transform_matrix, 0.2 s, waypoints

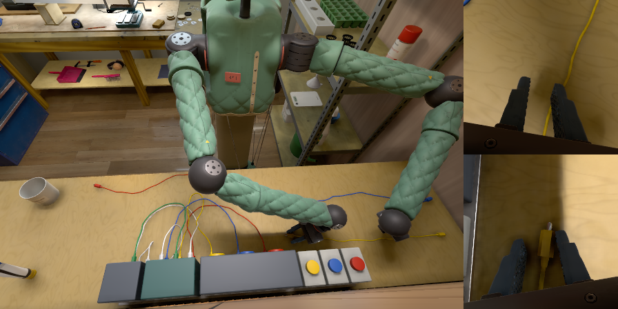R 718 195 978, 11 -57 -81, -98 -20 0, 33. L 713 598 1035, -14 56 -82, 97 24 0, 25. Base. Camera 928 -90 1909, -57 4 -82, 5 100 2
right matrix: 0.163 -0.980 0.112 0.718 -0.798 -0.198 -0.569 0.195 0.580 0.003 -0.815 0.978; gripper: 0.033
left matrix: -0.198 0.970 -0.142 0.713 0.795 0.243 0.555 0.598 0.573 -0.003 -0.819 1.035; gripper: 0.025
base: 0.000 0.000 0.000

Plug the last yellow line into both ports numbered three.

right matrix: 0.162 -0.980 0.113 0.718 -0.799 -0.198 -0.568 0.196 0.579 0.002 -0.815 0.977; gripper: 0.000
left matrix: -0.198 0.970 -0.142 0.714 0.795 0.243 0.556 0.598 0.574 -0.003 -0.819 1.035
